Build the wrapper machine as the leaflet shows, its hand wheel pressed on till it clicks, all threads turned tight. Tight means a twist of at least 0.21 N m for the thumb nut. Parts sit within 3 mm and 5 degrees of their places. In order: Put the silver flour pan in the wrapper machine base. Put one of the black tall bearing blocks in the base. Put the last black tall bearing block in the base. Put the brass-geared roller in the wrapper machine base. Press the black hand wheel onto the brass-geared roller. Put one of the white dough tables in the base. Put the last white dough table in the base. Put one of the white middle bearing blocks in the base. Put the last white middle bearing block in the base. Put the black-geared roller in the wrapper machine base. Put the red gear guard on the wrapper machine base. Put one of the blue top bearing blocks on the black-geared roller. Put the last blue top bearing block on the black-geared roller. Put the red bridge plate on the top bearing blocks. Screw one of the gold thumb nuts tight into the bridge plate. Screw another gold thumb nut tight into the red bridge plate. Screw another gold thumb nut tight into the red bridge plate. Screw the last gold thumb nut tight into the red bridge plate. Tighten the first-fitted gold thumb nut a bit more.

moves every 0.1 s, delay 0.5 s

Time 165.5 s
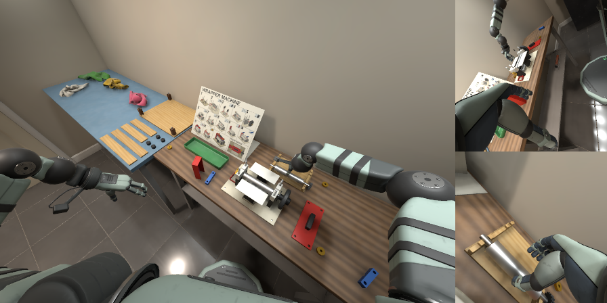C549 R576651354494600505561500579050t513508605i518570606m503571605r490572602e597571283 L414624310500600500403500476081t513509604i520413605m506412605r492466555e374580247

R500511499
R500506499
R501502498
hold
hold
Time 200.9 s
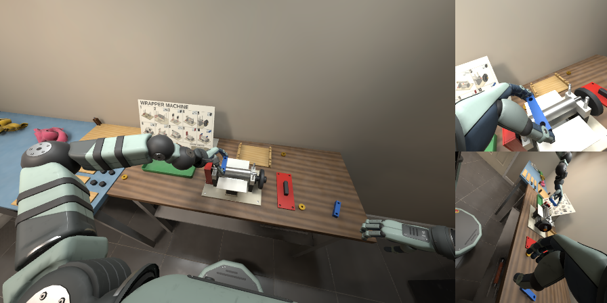C549 R605623271500600500419500559041t513512604i518566605m503566605r489567602e621581198 L500621342554584493487500401071t513503605i520419605m505419605r492464547e405566305

L505508499
L499504499
L498501499
hold
hold
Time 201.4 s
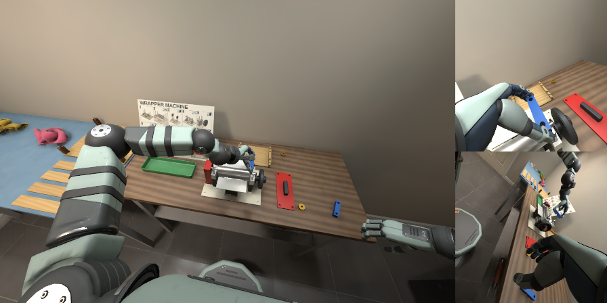C549 R605623271500600500419500559041t513512604i518566605m503566605r489567602e620581198 L526622343553584489481499402071t513503605i520419605m505419605r492464547e428565316

hold
hold
hold
hold
hold
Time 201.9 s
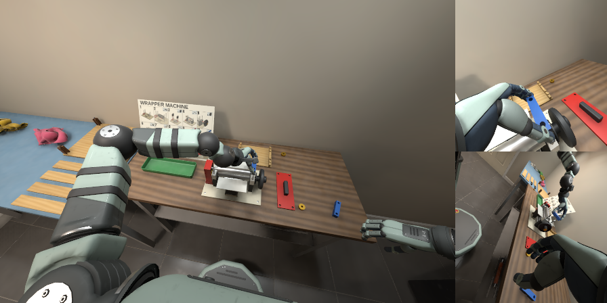C549 R605623271500600500419500559041t513512604i518566605m503566605r489567602e620581198 L528624343553584490481500402071t513503605i520419605m505419605r492464547e431566317

L498499500
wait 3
L499499498
L499499498501499501500
L500501497502498502500
L501502496503497503500
L501502496503498503500
L500500497502498502500t503467500i498521500
L499500498501499501500
hold
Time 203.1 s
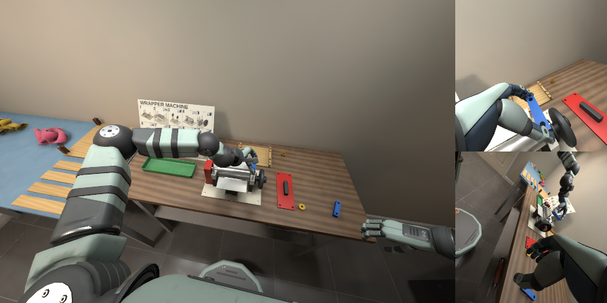C549 R605623271500600500419500559041t513512604i518566605m503566605r489567602e620581198 L527624343553584490481500402071t513503605i520419605m505419605r492464547e431566317

hold
hold
Lt500467500
hold
hold
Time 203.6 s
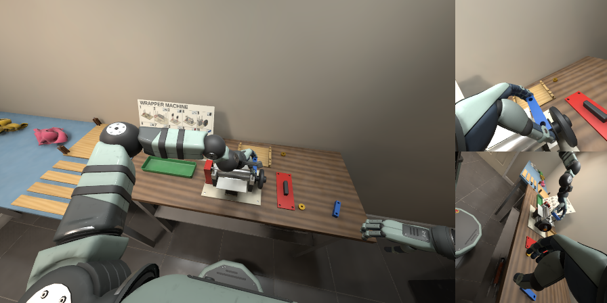C549 R605623271500600500419500559041t513512604i518566605m503566605r489567602e620581198 L528625342549587496485504401071t514503605i519420605m505419605r492464547e435565317

L499500499
L499501499501500499500
L499503499501501498500
L498505499501501498500t499467500
L498506499
L499506499
L499504499
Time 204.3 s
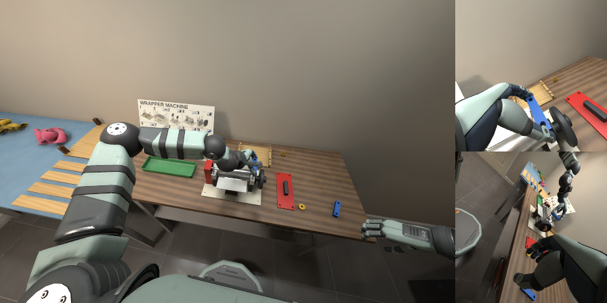C549 R605623271500600500419500559041t513512604i518566605m503566605r489567602e620581198 L528626342549587496485504401070t514503605i519420605m505420605r492464547e435565317

L499502499
hold
hold
hold
L499500499
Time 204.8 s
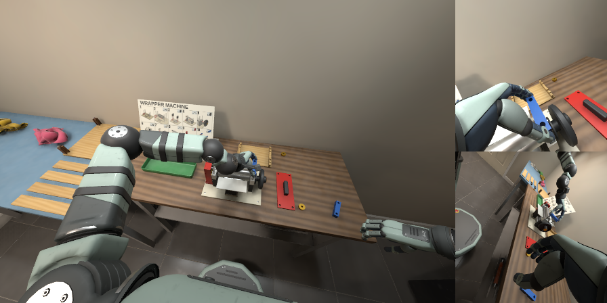C549 R605623271500600500419500559041t513512604i518566605m503566605r489567602e620581198 L528629342551586496484505401070t512503605i519420605m505419605r492464547e434567317

L499502499
L499504498499500499500
L499506498498499499500
L498506498
L498505499499499500500
L498504498
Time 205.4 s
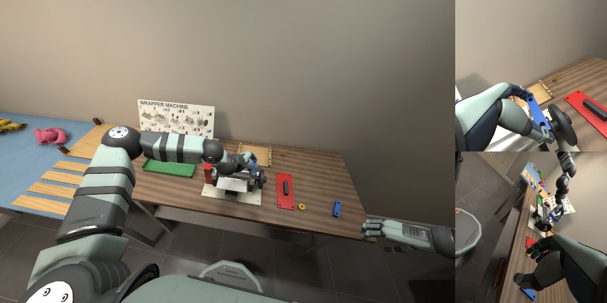C549 R605623271500600500419500559041t513512604i518566605m503566605r489567602e620581198 L528629342551586497484505401071t512503605i519420605m505419605r492464547e434568317

L499504498499500500500
hold
hold
hold
L498501498
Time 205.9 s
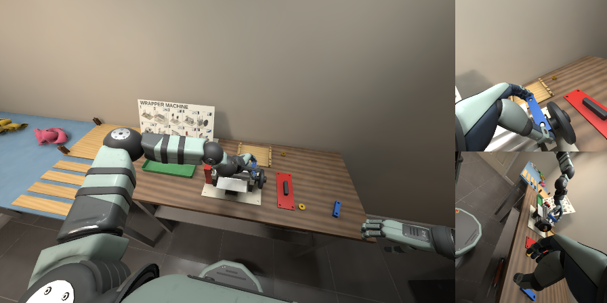C549 R605623271500600500419500559041t513512604i518566605m503566605r489567602e620581199 L528632342552585496486504401070t512503605i519420605m505419605r492464547e434569318

L499504498
L499509498
L499512498e500512501
L498511498
L498507498
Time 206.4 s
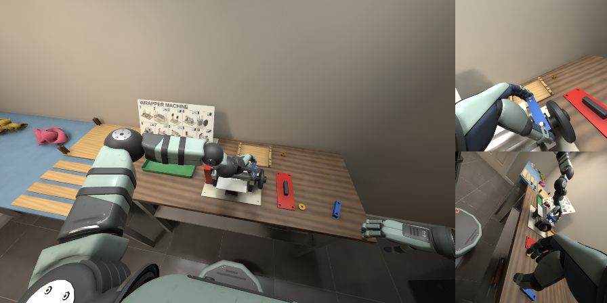C549 R605623271500600500419500559041t513512604i518566605m503566605r489567602e620581198 L528633342552585495486503401070t512503605i519420605m505419605r492464547e434570317

hold
Lt501468500
hold
hold
Lt501484502i500510501m500509500
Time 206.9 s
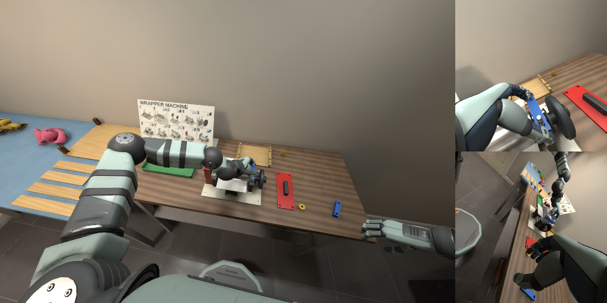C549 R605623271500600500419500559041t513512604i518566605m503566605r489567602e620581198 L528637342552585495486503401071t512503605i519420605m505419605r492464547e433573317

Lt501500500i500500501m500501500
Lt500501500i500499500m500499500
hold
Lt499501500i499500500
L499500499t500501500m499500500
Lt500503499i500497500m500497500
Lm500497500
Li500498500
Li500498500m500497501r500501502
Lm500498500r500502505
Lt501501500r500502506
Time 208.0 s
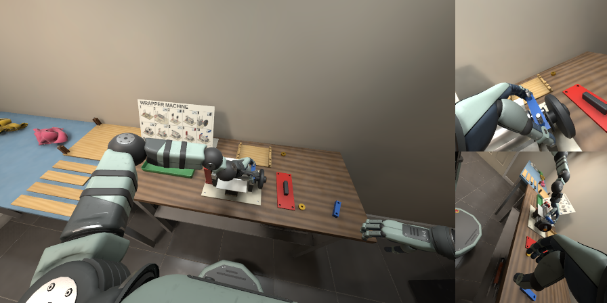C549 R605623271500600500419500559041t513512604i518566605m503566605r489567602e620581198 L528638342552585495486503401077t512506605i519416605m505416605r492464547e433574318

Lr500501505
Lr500500503
Lr500500502
hold
hold
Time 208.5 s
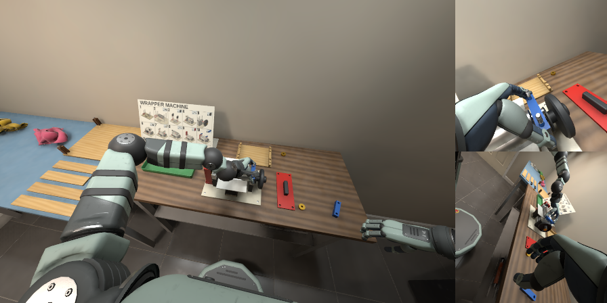C549 R605623271500600500419500559041t513512604i518566605m503566605r489567602e620581198 L528638342552585495486503401081t512508604i519413605m505412605r492465550e434574318

Rt500499500i500501500 Lr500500501
Rt500495501i500507501m500504501r500495498
Rt500487501i501513501m501511501r501480490
Rt500481500i502518500m502518501r501471473 Li501499500
Rt500483498i502516498m502519499r502474462
Rt500489498r501488466
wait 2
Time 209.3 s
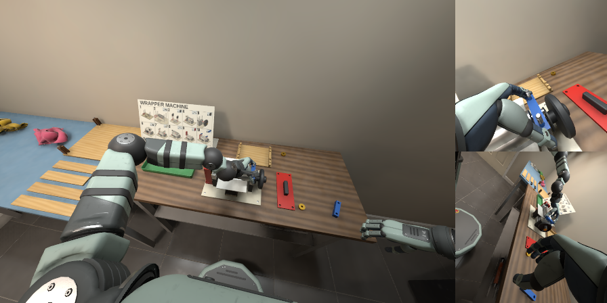C549 R605623271500600500419500559044t513511604i518568606m503567605r489565602e620581198 L528638342552585495486503401081t513509604i519413605m505412605r492466555e434574318

Rr500500497
R499500500500501500500 L499498499
R500502502499503501500 L499495499
R503507508497510503500e501495502 L497488498500501500500
R507513517495520505500e503490503 L493479497500502501500
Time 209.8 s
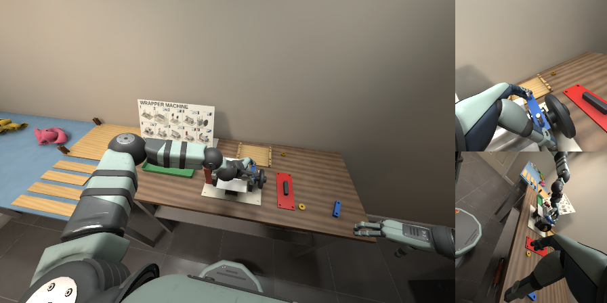C549 R605623271500600500419500559080t513489603i520589604m505589605r491534557e620581198 L528638342552585495486503401081t513509604i520412605m505412605r492466555e433574318

R511521526493529507500 L482476495500505502500
R514526532493536510500 L467479490501509504500
R515529535494540513500 L454485486501513506500
R516531535495542514500 L444492483502517508500
R516531534497542515500 L441496481502518508500e443499469
R516531534500542515500 L440496481503518508500e444503463
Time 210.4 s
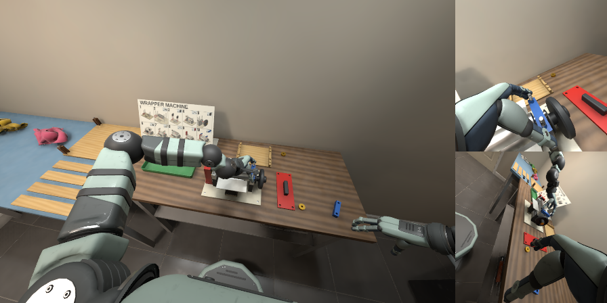C549 R607626275495600496429499571080t513489603i520589604m505590605r491534555e621579199 L527633341551586494484503401081t513509604i520412605m505412605r492466555e432571317

R516530533502541514500 L440497481503518508500
R515529531504539513500 L440497481504518508500
R512524526505533511500 L440496480504519507500
R507516517504523507500 L440496481504518507500
R503509509503513504500 L439497481505518507500
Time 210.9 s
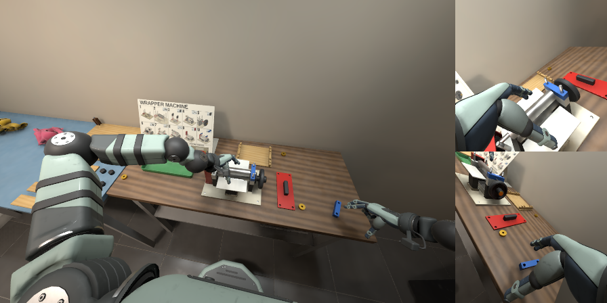C549 R614642293468595498493500600080t513489603i520589604m505590605r491534555e623578205 L503627335539591486460503408081t513509604i520412605m505412605r492466555e408565307

R501503504502506502500 L439497480506518507500
L440497480506518506500
L440497481506518506500
L439497481507519506500
L439497481507518505500e495512466
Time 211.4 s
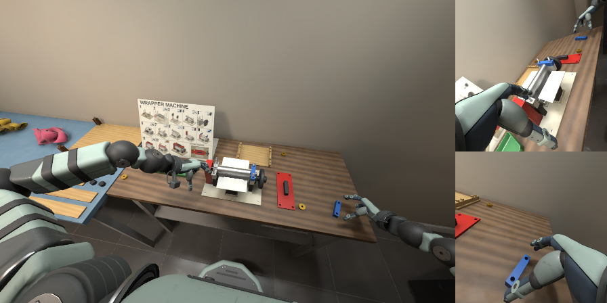C549 R621655309455585527552500585080t513489603i520589604m505590605r491534555e625578214 L470625325521596483432502426081t513509604i520412605m505412605r492466555e384567282

L443497482507517504500e497506472
L449498483506515504500e498498478
L462498488504511504500e499494488
L477498493502506503500e500493494
L490499497501503501500
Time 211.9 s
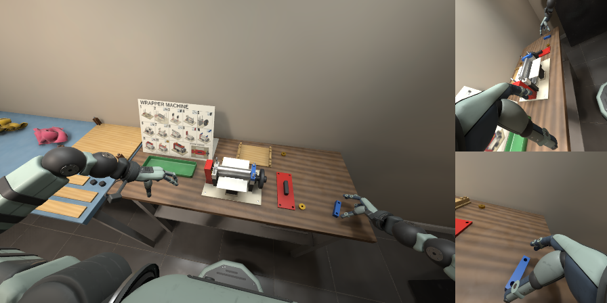C549 R622656310455584531557500582080t513489603i520589604m505590605r491534555e625577215 L441624317507599490413501450081t513509604i520412605m505412605r492466555e374577257

L497500499
hold
L499500499500500501500
hold
L500499499
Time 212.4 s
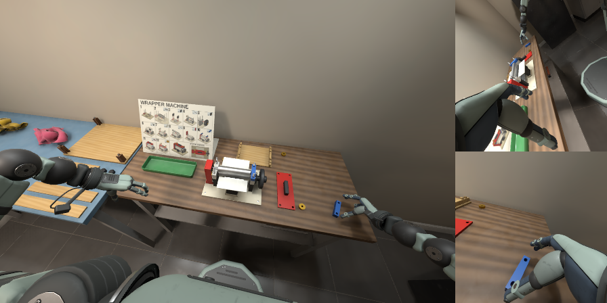C549 R622656311455584531557500582080t513489603i520589604m505590605r491534555e626577216 L415623309500600500403500475081t513509604i520412605m505412605r492466555e374577246

hold
hold
R501500499 L501500500
hold
L501500499
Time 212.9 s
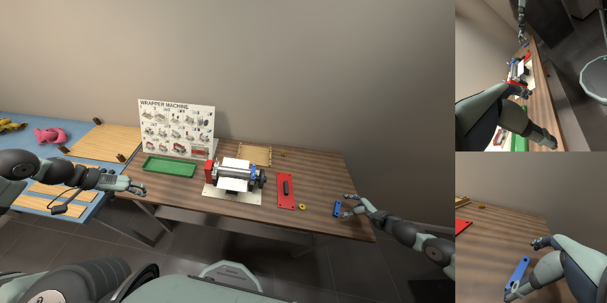C549 R622656311455584531557500582080t513489603i520589604m505590605r491534555e625577216 L414623309500600500403500476081t513509604i520412605m505412605r492466555e373577246

hold
hold
R499501500
R499504500
R498511501500499500500
R497516501
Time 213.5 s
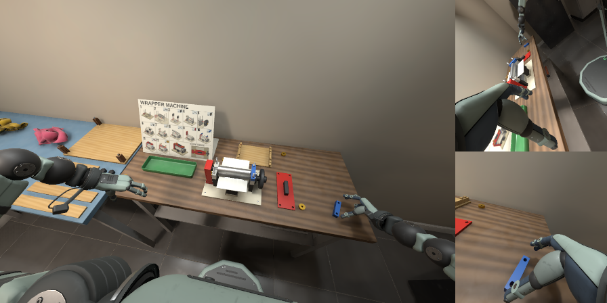C549 R622656310455584531557500582080t513489603i520589604m505590605r491534555e625577216 L415623309499600500403500476081t513509604i520412605m505412605r492466555e373577246

R497518501
R498517500
R499511499
R500506499
hold
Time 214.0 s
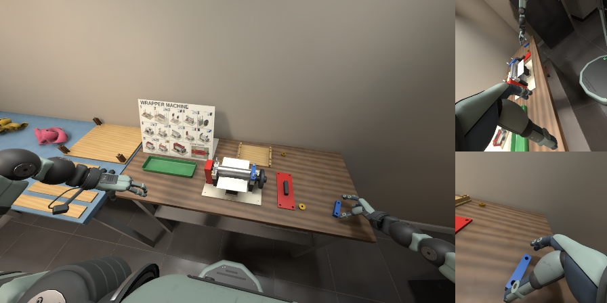C549 R621660311455584531556500583080t513489603i520589604m505590605r491534555e626577218 L415623309499600500403500476081t513509604i520412605m505412605r492466555e373577246

hold
hold
Rt500503501i500497501m500496500
Rt500505501i500495501m500494500
Rm500494500
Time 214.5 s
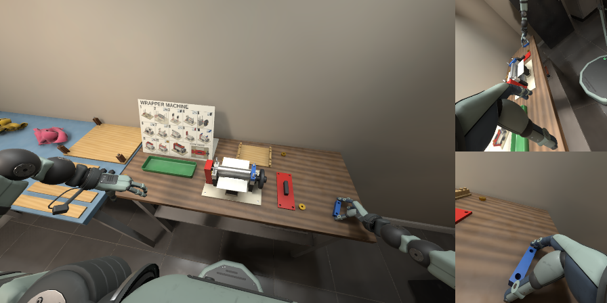C549 R621666311454584531556500583080t513489603i520589604m505590605r491534555e626578225 L415623309499600500403500476081t513509604i520412605m505412605r492466555e373577246

Rt500504500i500495500m500494500
Rt500506500i500495500m500494500
Rt500506500m500494500
Rt500502500i499500500m500499500
Rt500515502i499494501m500493500r500500499
Rt500529500i499486501m500486499r500500497
Rt501539497i499481501m500480498
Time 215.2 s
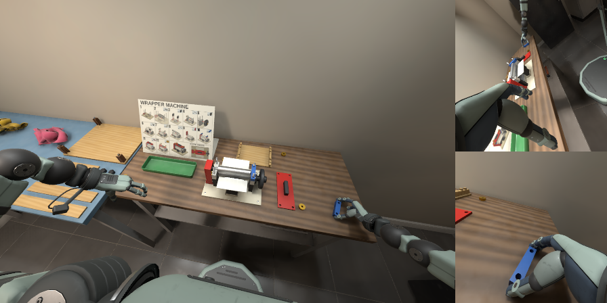C549 R621666311454584531556500583074t513495604i520582605m505582605r491534555e626578225 L415623309499600500403500476081t513509604i520412605m505412605r492466555e373577246

Ri499481501
R500498499i499480500m499480498r500500498
R497494500500499500500r500500498
R492489501t502537496r500500498
R481485504500498500500
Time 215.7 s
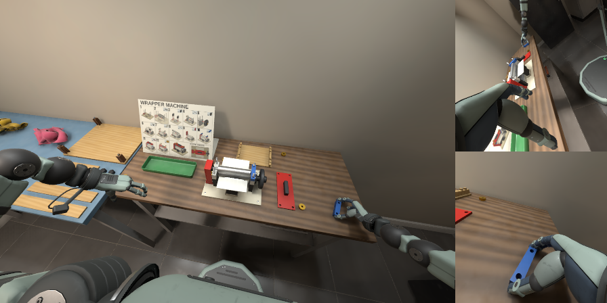C549 R621666311454584531556500583070t513498604i520581605m506581605r491534554e626578225 L415623309499600500403500476081t513509604i520412605m505412605r492466555e373577246

R468480508500497500500r500501498
R457478512500496500500
R450477514500496500500
R447477515500496500500r500501498
R448477514500496500500
R447476515500495500500
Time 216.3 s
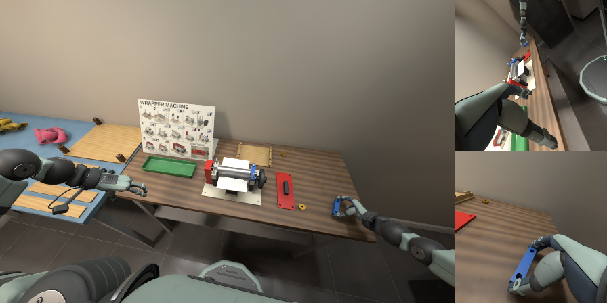C549 R617662312454584530555500584070t513498605i520581605m505581605r491534551e626577223 L415623309499600500403499476081t513509604i520412605m505412605r492466555e373577246

R447476515500495500500
R448477514500495500500
R448477514500496500500
R447476515501496500500e485483543
R447476515501495500500e480483545
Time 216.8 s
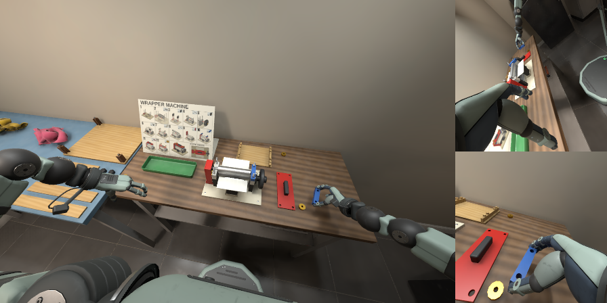C549 R592651320452584526549500587070t513498604i520581605m505581605r491536548e626574229 L415623309499600500403500476081t513509604i520412605m505412605r492466555e374577246

R448476514500495500500e475480545
R448476514500496500500
R447476514500496500500
R448476514500496500500
R447475514500495500500
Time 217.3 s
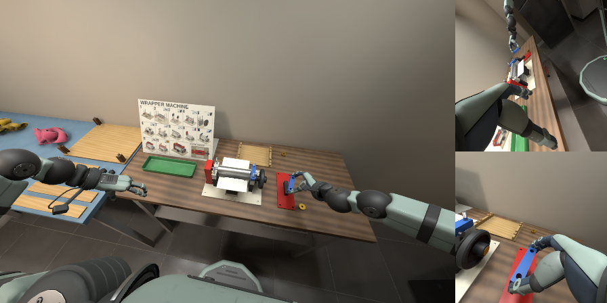C549 R563638328450584522541500591070t513498604i520581605m505581605r491536547e621565249 L415623309499600500403500476081t513509604i520412605m505412605r492466555e374577246

R448476513500496500500
R448476513500496500500e457486526
R448476514500496500500
R448476514500495501500
R449476513501495501500
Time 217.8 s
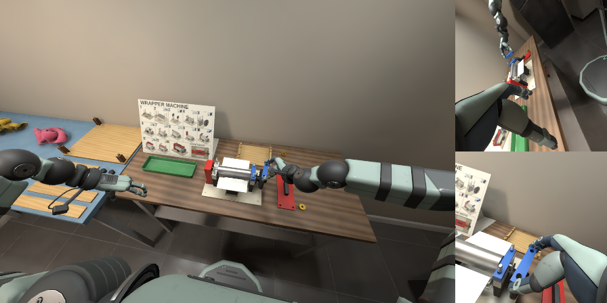C549 R536626336449584518533500594070t513498604i520581605m505581605r491536547e605553272 L415623309499600500403500476081t513509604i520412605m505412605r492466555e374577246

R453481512500496500500
R458487510500497500500
R469500507500497500500
R483516504
R494528502
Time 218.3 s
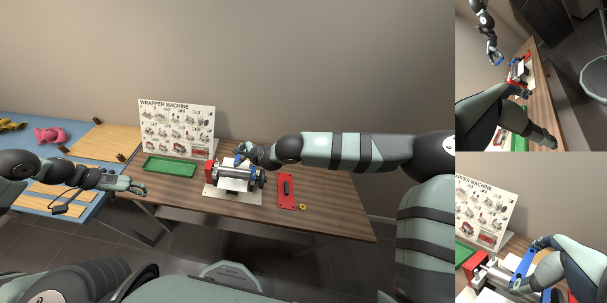C549 R508614344448584513525501597070t513498604i520581605m505581605r491536547e582544285 L415623309500600500403500476081t513509604i520412605m505412605r492466555e374577245

R500533500e498523509
R502529499
R501521498501500500500
R500512498 L500499498
hold
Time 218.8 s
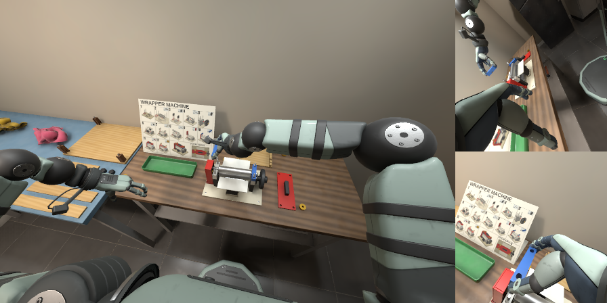C549 R489612350448585510519501598070t513498604i520581605m505581605r491536547e566544291 L415623309500600500403500476081t513509604i520412605m505412605r492466555e375577246

hold
hold
hold
hold
hold
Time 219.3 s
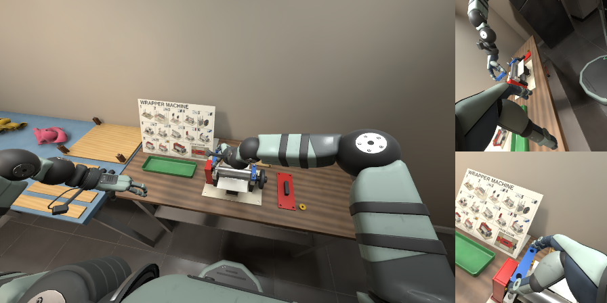C549 R488625350447584510519500598070t513498604i520581605m505581605r491536547e564552294 L415623309500600500403500476081t513509604i520412605m505412605r492466555e374577245

hold
hold
hold
R502499498
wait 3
R500500497
R500502496
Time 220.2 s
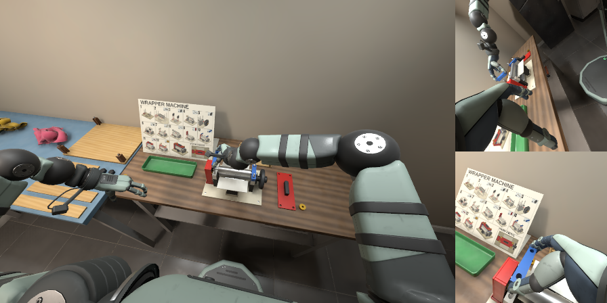C549 R488625350447584510519500598070t513498604i520581605m505581605r491536547e564553294 L415623309500600500403500476081t513509604i520412605m505412605r492466555e374577245

R500503495
R500504495501499500500
R500502496
hold
hold
hold
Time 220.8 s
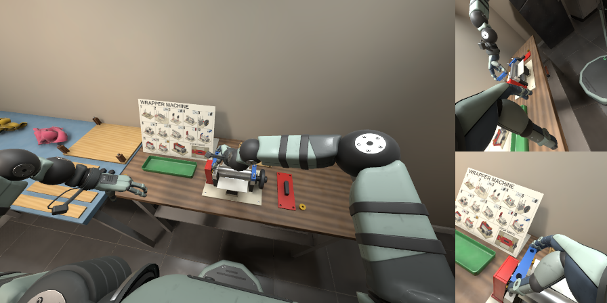C549 R488626349447584510519500598070t513498604i520581605m505581605r491536547e564553294 L415623309500600500403500476081t513509604i520412605m505412605r492466555e374577245

hold
R501501499500500501500
R501502499
R501505499
R501506499
R500505499
R500502499
hold
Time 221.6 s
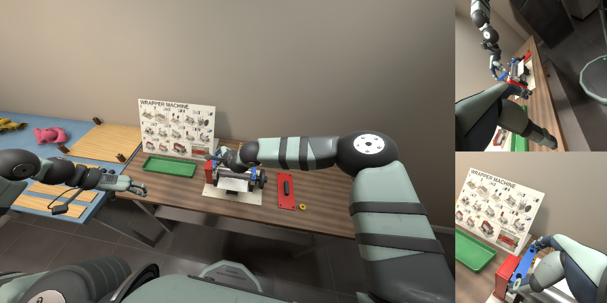C549 R488627348447584510519499598070t513498604i520581605m505581605r491536547e564553294 L415623309500600500403500476081t513509604i520412605m505412605r492466555e374577245

hold
hold
R501501499
R501502499
R501505499
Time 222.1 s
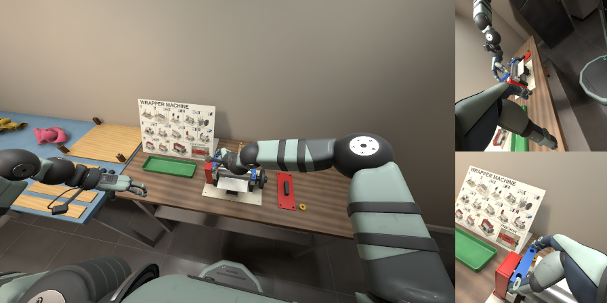C549 R487630348447584510518500598070t513498604i520581605m505581605r491536547e564555295 L415623309500600500403500476081t513509604i520412605m505412605r492466555e374577245

R501507498
R500507498
R500505499501500500500
R501503499
hold
hold
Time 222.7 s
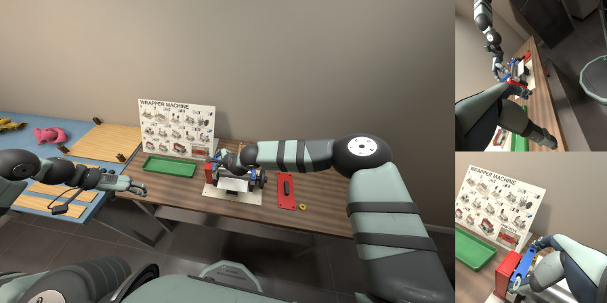C549 R487631349447584510519500598070t513498604i520581605m505581605r491536547e564556295 L415623309500600500403500476081t513509604i520412605m505412605r492466555e374577245

hold
R501502498
R501505498
R500509499t501536496r500501499
R500512499
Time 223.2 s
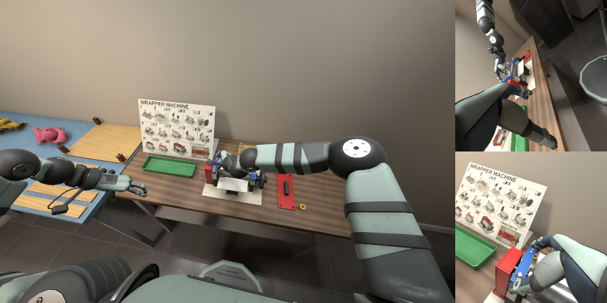C549 R487634349447584511519499598070t513498604i520581605m505581605r491536547e563558295 L415623309500600500403500476081t513509604i520412605m505412605r492466555e374577245

R501510499
R501506499
hold
hold
hold
Rt500528499i500485501m500485499
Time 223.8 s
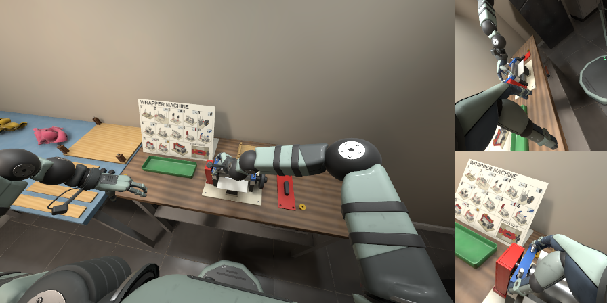C549 R487638349447584511519499598070t512498604i520581605m505581605r491537547e563560296 L415623309500600500403500476081t513509604i520412605m505412605r492466555e374577245

Rt500509501i500495501m500495500
Rt500499500i500501500m500501500
hold
R500502498t499500500i500501500m500501500
hold
Rt500498500i500503500m500503500
Rt500494499i499504500m500507500r500499502
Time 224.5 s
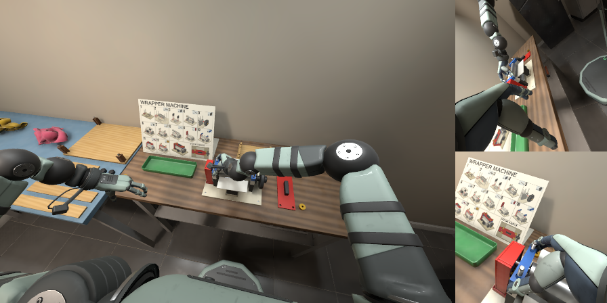C549 R487639349446584511519499598072t514497604i520581605m505581605r491537546e563561296 L415623309500600500403500476081t513509604i520412605m505412605r492466555e374577246

Ri500505499r500499504
Rt499497500i500502500m500503501r500499504
Rr500499505
Rm500499500r500499504
Rt500501500r500499504
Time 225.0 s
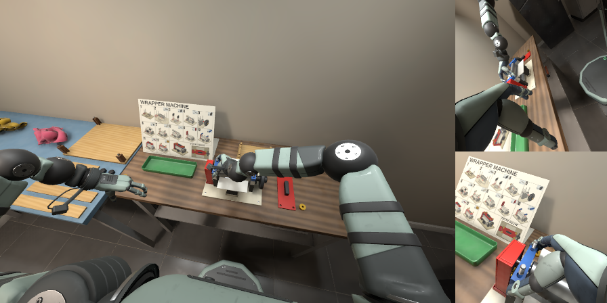C549 R487639348447584511519499598078t513494604i520585605m505584605r491537546e563561296 L415623309500600500403500476081t513509604i520412605m505412605r492466555e374577245

hold
hold
hold
R501496499
R501491499
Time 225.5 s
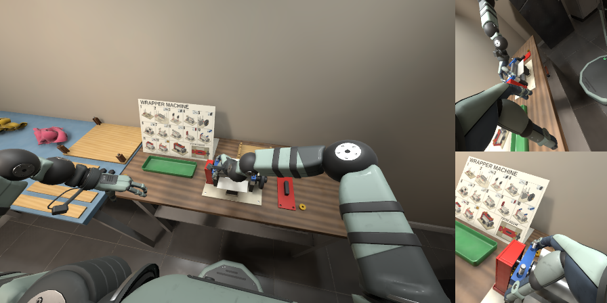C549 R487639348447584511519499598080t513490603i520588605m505588605r491535553e563561296 L415623309500600500403500476081t513509604i520412605m505412605r492466555e374577245

R502480498
R505470498500500499500
R516469496499500497500e512479493
R530474494499500494500e519479491
R546485492498500491500e526481488
R557495491498501489500
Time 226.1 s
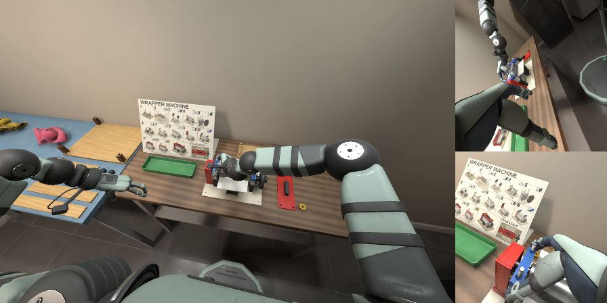C549 R487637348447584511519499598080t513491603i520588605m505588605r491534555e563560296 L415623309500600500403500476081t513509604i520412605m505412605r492466555e374577245

R563501490497501488500
R564502489497500488500
R563503489497500488500
R565503489497500487500e531494480
R565503490497500487500e530496480
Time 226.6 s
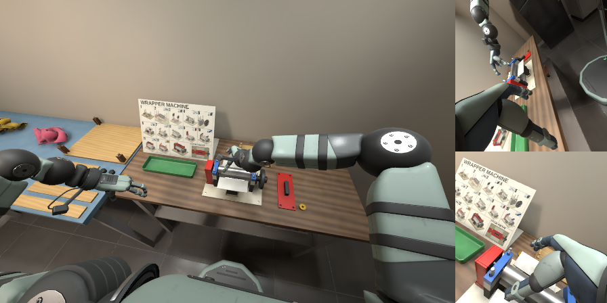C549 R503625346456589509519499598080t513491603i520588605m505588605r491534555e572549291 L415623309500600500403500476081t513509604i520412605m505412605r492466555e374577246

R564503490498500487500e528497479
R564504489498500487500e525498479
R560506490497501488500e523501480
R547511492498501491500
R535520494498500493500
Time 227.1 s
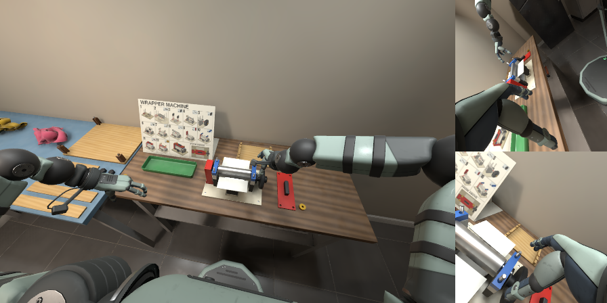C549 R533627341475597505519500598080t513491603i520588605m505588605r491534555e589543281 L415623309500600500403500476081t513509604i520412605m505412605r492466555e374577246

R520529496499500496500
R508535498500500498500
R501538499
R500536499
R500528499
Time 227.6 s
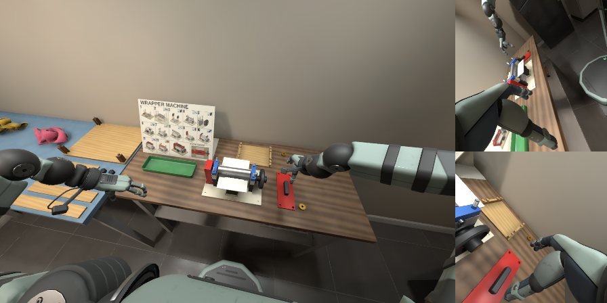C549 R566632336497600501520500598080t513491603i520588605m505588605r491534555e602543270 L415623309500600500403500476081t513509604i520412605m505412605r492466555e374577246

R501519499
R501510499
hold
hold
hold
